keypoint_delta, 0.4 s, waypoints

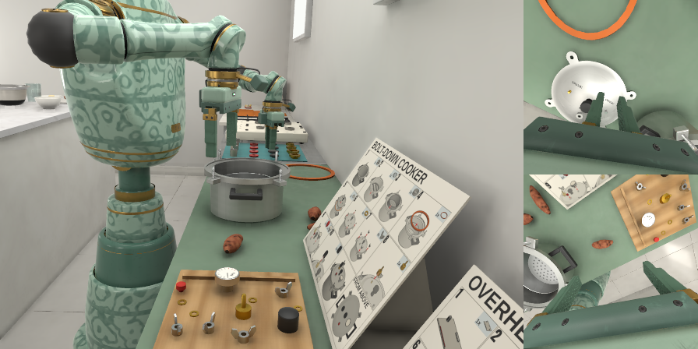R -76 173 837, 0 100 1, -25 1 -97, 110. L 42 284 1409, 0 100 -2, 38 -1 -93, 24. Base. Camera 422, 1 27 96, 100 -4 0

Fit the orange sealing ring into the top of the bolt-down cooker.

R500500500500500500500500500 L535524612512500502489499506 B500500500
